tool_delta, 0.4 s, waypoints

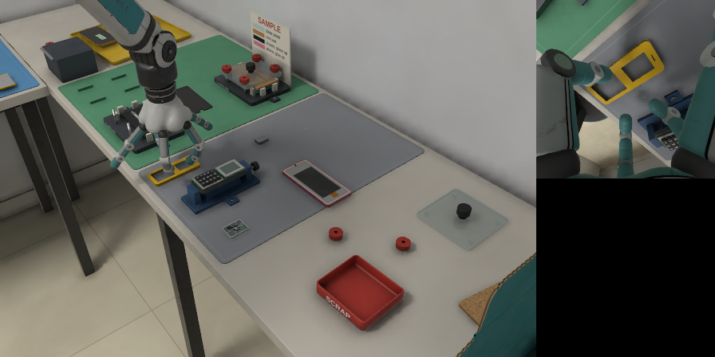R -227 662 914, 0 100 0, 59 0 -80, 61, tips 0 -38 140, 113 -36 129, 22 31 140, -23 31 140, -113 -37 129. Camera 706, -2 62 78, 100 3 0

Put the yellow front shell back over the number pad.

R500497536500500497500t500502497i500500500m499498498r501499498l500500500
